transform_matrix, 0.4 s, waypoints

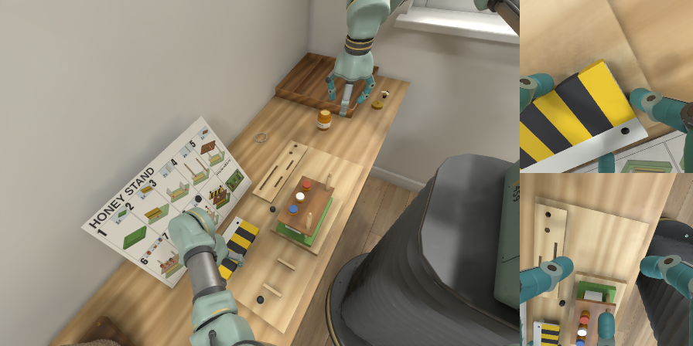R 465 -229 283, 0 0 -100, -96 28 0, 69, tips 0 -42 147, 37 22 146, -37 21 147. L 589 285 43, 0 0 -100, -1 100 0, 86, tips 0 33 147, 53 -30 147, -52 -30 147. Base. Camera 328 350 728, 39 -46 -80, -84 -54 -10
right matrix: -0.284 -0.959 0.002 0.465 -0.959 0.284 -0.001 -0.229 0.001 -0.003 -1.000 0.283; gripper: 0.069; thumb: 0.000 -0.042 0.147; index: 0.037 0.022 0.146; middle: -0.037 0.021 0.147
left matrix: -1.000 -0.011 -0.002 0.589 -0.011 1.000 0.002 0.285 0.002 0.002 -1.000 0.043; gripper: 0.086; thumb: 0.000 0.033 0.147; index: 0.053 -0.030 0.147; middle: -0.052 -0.030 0.147
base: 0.000 0.000 0.000

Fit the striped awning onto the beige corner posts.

right matrix: -0.290 -0.957 0.001 0.465 -0.957 0.290 0.003 -0.229 -0.003 0.000 -1.000 0.283; gripper: 0.070; thumb: 0.000 -0.043 0.147; index: 0.038 0.022 0.146
left matrix: -1.000 -0.011 -0.002 0.589 -0.011 1.000 0.001 0.284 0.002 0.001 -1.000 0.043; gripper: 0.066; thumb: 0.000 0.025 0.143; index: 0.033 -0.020 0.146; middle: -0.032 -0.018 0.146
